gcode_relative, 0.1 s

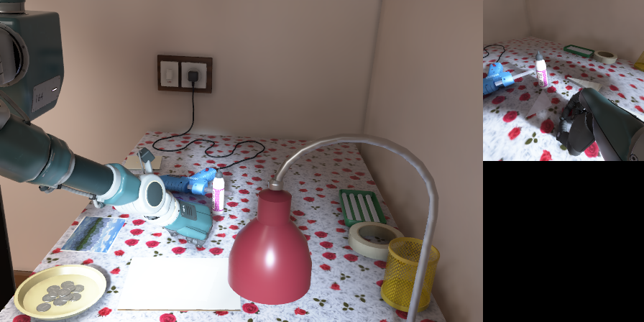R 447 -115 740, -16 52 -84, 95 30 0, 0, tips 17 35 107, 19 54 108, 6 43 68, -9 41 61, -21 40 55. Camera 587 -990 1249, -4 93 -36, 100 6 4

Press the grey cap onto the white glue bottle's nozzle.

G91 G1 X-0.1 Y0.1 Z-0.7 A0.0 B0.0 C0.0 S0.1
